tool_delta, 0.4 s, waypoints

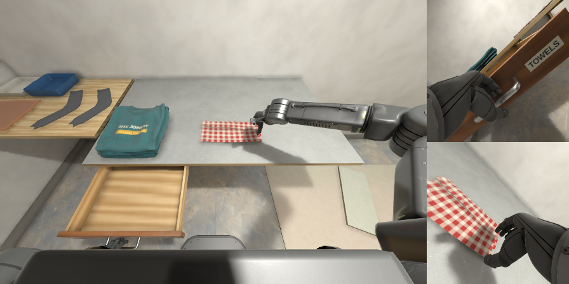R 202 480 459, 0 100 0, -1 0 100, 50, tips 13 8 104, 18 71 106, 3 71 105, -11 71 102, -23 73 92. L -338 675 13, 0 88 48, 0 48 -88, 29, tips 13 -19 104, 18 -60 105, 3 -60 105, -10 -60 102, -23 -62 91. Base. Head 0 52. Camera 1401, 0 79 62, 100 0 0

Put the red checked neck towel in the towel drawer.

R500500500500500500501t500500500i500500500m500500500r500500500l500499500 L500501465t500500500i501500500m500500500r500500500l500500500 B500500500
